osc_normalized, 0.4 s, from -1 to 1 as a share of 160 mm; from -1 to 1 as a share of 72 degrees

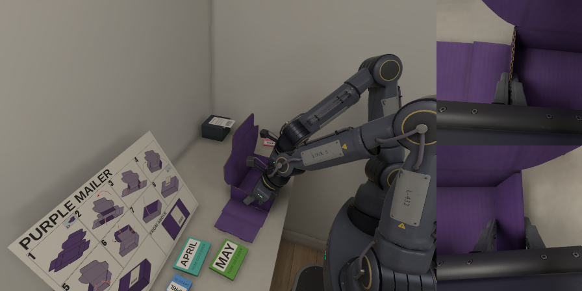R 451 -129 31, 38 -21 -90, 3 -97 24, 40. L 453 72 26, 50 1 -86, 2 -100 0, 3. Base. Camera 261 641 628, 40 -74 -54, -88 -48 0

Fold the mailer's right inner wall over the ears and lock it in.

[0.002, -0.060, 0.005, -0.001, 0.004, 0.000, 0.68, 0.000, 0.000, 0.000, 0.000, 0.000, 0.000, 1.00, 0.000, 0.000, 0.000]
